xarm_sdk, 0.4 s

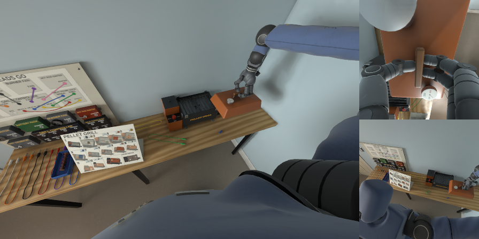R 679 -609 281, 0 -1 -100, -100 -6 0, 10, tips 0 -17 158, 15 15 160, -15 16 160. Base. Head -14 52. Camera 131 -30 851, 60 -15 -79, -25 -97 -1
arm.set_servo_cartesian([678.5, -608.9, 281.0, 179.7, -0.8, -86.8])
arm.set_gripper_position(53)
arm.move_thumb(0.0, -16.5, 158.4)
arm.move_index(15.2, 15.5, 160.4)
arm.move_middle(-15.2, 15.6, 160.1)
base.move(0.0, 0.0, 0.0)
head.move(-14.4, 51.6)

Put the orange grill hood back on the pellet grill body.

arm.set_servo_cartesian([726.7, -520.2, 294.9, 180.2, -1.0, -86.7])
arm.set_gripper_position(0)
arm.move_thumb(0.0, 1.6, 145.6)
arm.move_index(15.2, -1.3, 150.4)
arm.move_middle(-15.2, -0.8, 150.4)
